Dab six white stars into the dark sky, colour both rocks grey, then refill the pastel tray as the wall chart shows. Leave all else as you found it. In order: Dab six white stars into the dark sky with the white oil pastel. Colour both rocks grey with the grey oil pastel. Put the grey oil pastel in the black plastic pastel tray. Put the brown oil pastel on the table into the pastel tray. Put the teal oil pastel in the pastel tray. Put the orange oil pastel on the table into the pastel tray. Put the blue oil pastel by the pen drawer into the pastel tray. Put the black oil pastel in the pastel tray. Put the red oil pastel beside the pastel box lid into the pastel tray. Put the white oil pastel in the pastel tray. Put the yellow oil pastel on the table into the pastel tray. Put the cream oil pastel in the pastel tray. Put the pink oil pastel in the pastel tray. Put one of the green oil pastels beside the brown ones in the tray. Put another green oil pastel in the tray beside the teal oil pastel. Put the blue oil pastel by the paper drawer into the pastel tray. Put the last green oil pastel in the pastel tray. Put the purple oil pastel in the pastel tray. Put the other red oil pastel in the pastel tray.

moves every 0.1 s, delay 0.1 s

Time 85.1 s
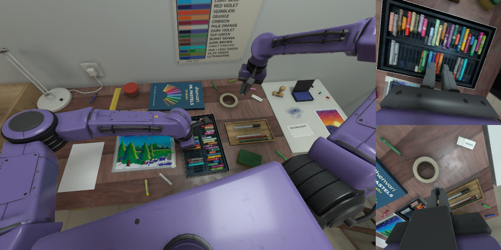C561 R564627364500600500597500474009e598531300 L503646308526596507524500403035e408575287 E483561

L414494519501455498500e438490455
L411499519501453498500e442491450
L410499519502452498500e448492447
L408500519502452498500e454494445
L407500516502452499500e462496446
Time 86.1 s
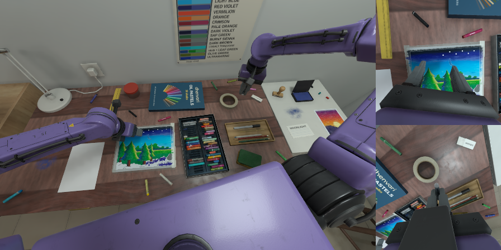C561 R564627364500600500597500474009e599531300 L435642320504594533600499492062e371569248 E483561

L407500478503447502500e488502446
L408500473503447502500e491504448
L410500466502447503500e495505450
L412500461502447503500
L414501456501447503500
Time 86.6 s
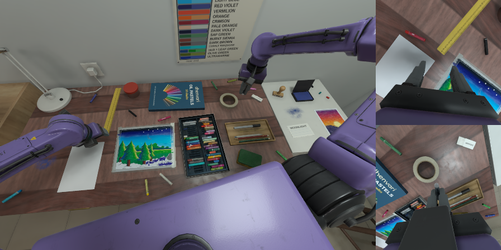C561 R564627364500600500597500474009e599531300 L399641312479593531581499559062e366570227 E483561

L416500452501448504500
L419500449501448504500
L421500445500449504500
L424500442500449504500
L426500439499450503500
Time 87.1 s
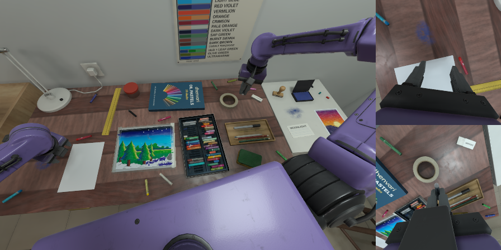C561 R564627364500600500597500474009e599531300 L370641296461591513531499595062e367572209 E483561

L428501437499450503500
L431501437498451503500
L437500441498455503500
L445500447498460503500
L457499458498469503500
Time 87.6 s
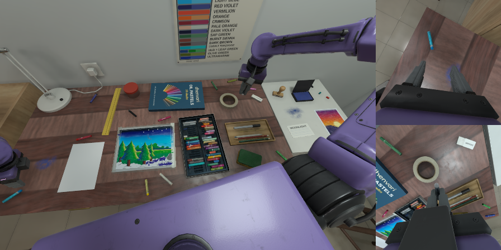C561 R564627364500600500597500474009e599531300 L339641271459590482459500591062e369575199 E483561

L470500469498477502500
L483500482
hold
L497500497
L499500499500499500500
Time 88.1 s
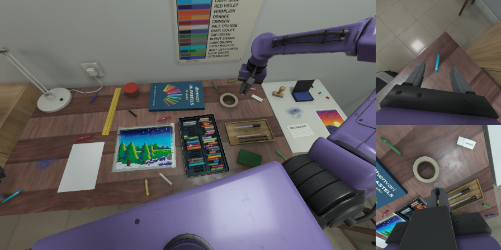C561 R564627364500600500597500474009e599531300 L327641259465588469434500575062e370575198 E483561

hold
hold
hold
L496510496500500500465
L491521492
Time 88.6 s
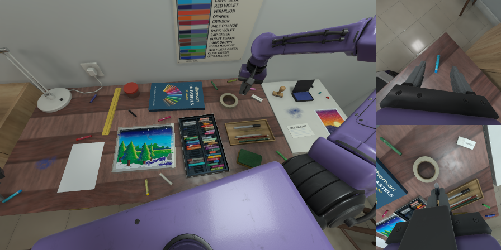C561 R564627364500600500597500474009e599531300 L326641259465588469433500574062e370575198 E483561

L488534488
L488539489
L491536492
L495528496
L498517498
